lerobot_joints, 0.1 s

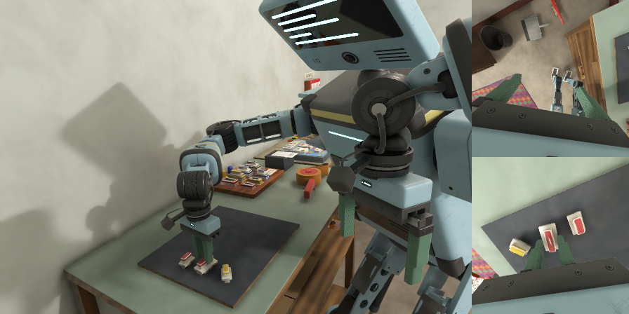R joints 106 32 -93 94 -98 83 -145, 520 -145 53, 0 1 -100, 46 -89 -1, 27. L joints 8 133 32 133 126 -69 55, 345 259 267, 0 0 -100, 0 -100 0, 110. Torso joints 417. Base. Camera 645 541 539, -32 -90 -30, -93 36 -9
{"right_j1.pos": 106.4, "right_j2.pos": 32.1, "right_j3.pos": -92.6, "right_j4.pos": 94.2, "right_j5.pos": -98.0, "right_j6.pos": 83.1, "right_j7.pos": -144.9, "right_grip.pos": 24, "left_j1.pos": 7.9, "left_j2.pos": 132.6, "left_j3.pos": 32.0, "left_j4.pos": 133.1, "left_j5.pos": 126.0, "left_j6.pos": -68.9, "left_j7.pos": 55.1, "left_grip.pos": 100, "t1.pos": 417.5, "forward.pos": 0.0, "left.pos": 0.0, "turn_left.pos": 0.0}

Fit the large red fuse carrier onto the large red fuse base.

{"right_j1.pos": 105.5, "right_j2.pos": 31.9, "right_j3.pos": -92.9, "right_j4.pos": 93.7, "right_j5.pos": -98.8, "right_j6.pos": 82.2, "right_j7.pos": -145.1, "right_grip.pos": 24, "left_j1.pos": 7.9, "left_j2.pos": 132.6, "left_j3.pos": 32.0, "left_j4.pos": 133.1, "left_j5.pos": 126.0, "left_j6.pos": -68.9, "left_j7.pos": 55.1, "left_grip.pos": 100, "t1.pos": 417.5, "forward.pos": -0.2, "left.pos": -0.1, "turn_left.pos": 0.0}
